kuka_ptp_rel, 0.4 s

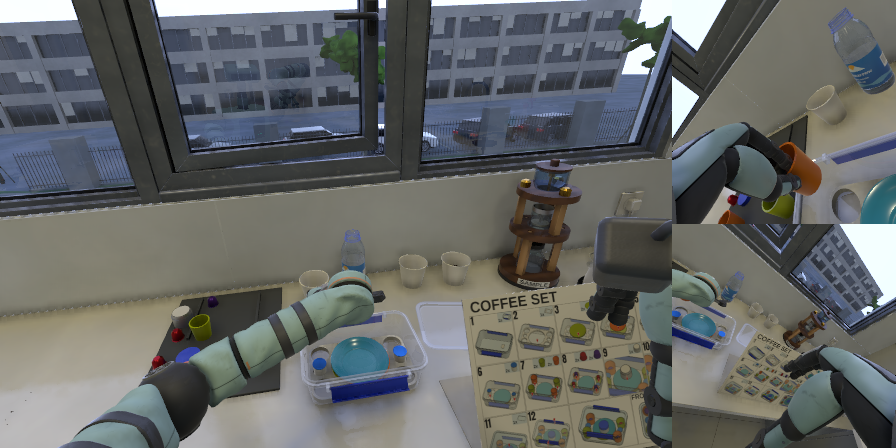R joints 150 66 -94 126 133 -94 117, 363 -78 1212, 0 -1 -100, 100 0 0, 81, tips 13 -10 103, 18 89 104, 3 90 105. L joints 59 36 -40 76 51 -125 135, 639 299 899, 15 18 -97, -48 -85 -23, 0, tips 13 -33 104, 17 -44 105, 3 -45 105. Torso joints 236. Base. Camera 154 36 1393, 83 36 -43, 38 -92 -5

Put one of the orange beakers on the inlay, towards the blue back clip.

R: PTP_REL {A1 0.01, A2 -0.06, A3 0.00, A4 -0.04, A5 0.01, A6 0.00, A7 0.01}
L: PTP_REL {A1 0.65, A2 -4.16, A3 -3.45, A4 -10.00, A5 -3.55, A6 6.95, A7 -2.44}
